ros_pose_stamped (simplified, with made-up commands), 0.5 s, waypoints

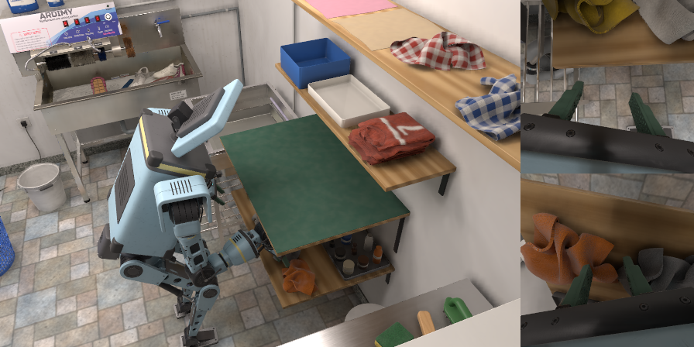R 445 -209 578, 33 -12 -94, -36 90 -24, 47. L 287 273 602, 53 0 -85, -21 -97 -13, 69. Base. Camera 54 -1359 2092, 20 74 -64, 95 -30 -5
right_pose: {position: {x: 0.4454, y: -0.2085, z: 0.5785}, orientation: {x: -0.199, y: 0.964, z: -0.092, w: 0.150}}
right_gripper: {position: 0.0467}
left_pose: {position: {x: 0.2872, y: 0.2731, z: 0.6015}, orientation: {x: -0.953, y: 0.119, z: -0.276, w: 0.033}}
left_gripper: {position: 0.0690}
base: {forward: 0.0000, left: 0.0000, turn_left: 0.000}

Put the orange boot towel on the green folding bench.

right_pose: {position: {x: 0.4428, y: -0.2103, z: 0.5548}, orientation: {x: -0.213, y: 0.970, z: -0.080, w: 0.087}}
right_gripper: {position: 0.0497}
left_pose: {position: {x: 0.2873, y: 0.2732, z: 0.6016}, orientation: {x: -0.953, y: 0.119, z: -0.277, w: 0.033}}
base: {forward: 0.0001, left: -0.0001, turn_left: 0.000}
